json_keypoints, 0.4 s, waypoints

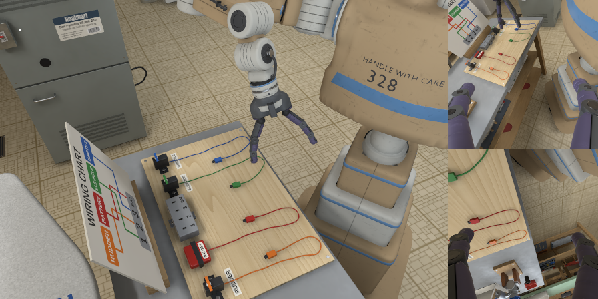R 313 -211 162, 10 41 -91, -61 74 27, 126, tips 0 -74 146, 0 74 147. L 273 169 291, 3 -81 -58, -95 15 -26, 126, tips 0 75 146, 0 -74 147. Base. Camera 885 -14 779, -58 -37 -72, -52 86 -2
{"right": {"points": [301.1, -260.6, 270.2, 357.4, -265.2, 141.6, 268.2, -156.7, 181.6], "thumb": [0.0, -74.4, 146.1], "index": [0.0, 73.7, 146.7]}, "left": {"points": [269.3, 266.3, 360.6, 203.4, 179.5, 271.9, 342.9, 157.9, 309.7], "thumb": [0.0, 74.6, 146.0], "index": [0.0, -74.1, 146.5]}, "base": [0.0, 0.0, 0.000]}

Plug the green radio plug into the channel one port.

{"right": {"points": [307.6, -261.7, 258.8, 329.6, -313.8, 130.2, 316.8, -170.0, 152.8], "index": [0.0, 73.6, 146.8]}, "left": {"points": [269.4, 266.6, 360.8, 203.5, 179.9, 272.1, 343.0, 158.3, 309.8]}, "base": [0.0, -0.2, 0.001]}
